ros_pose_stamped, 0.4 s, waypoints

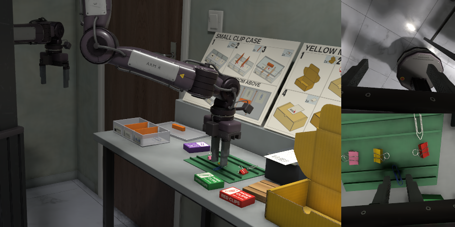R 235 -539 837, -1 0 -100, -43 -90 0, 28. L 432 279 932, 0 0 -100, 0 -100 0, 110. Base. Camera -912 -1031 1274, 84 48 -24, 50 -86 4
right_pose: {position: {x: 0.2354, y: -0.5386, z: 0.8368}, orientation: {x: -0.976, y: 0.218, z: 0.004, w: 0.002}}
right_gripper: {position: 0.0277}
left_pose: {position: {x: 0.4316, y: 0.2786, z: 0.9320}, orientation: {x: -1.000, y: 0.000, z: 0.001, w: 0.000}}
left_gripper: {position: 0.1100}
base: {forward: 0.0000, left: 0.0000, turn_left: 0.000}

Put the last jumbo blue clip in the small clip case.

right_pose: {position: {x: 0.2360, y: -0.5375, z: 0.8190}, orientation: {x: -0.976, y: 0.218, z: 0.003, w: 0.001}}
left_pose: {position: {x: 0.4317, y: 0.2791, z: 0.9318}, orientation: {x: -1.000, y: 0.000, z: 0.001, w: 0.000}}
base: {forward: 0.0000, left: 0.0002, turn_left: 0.000}
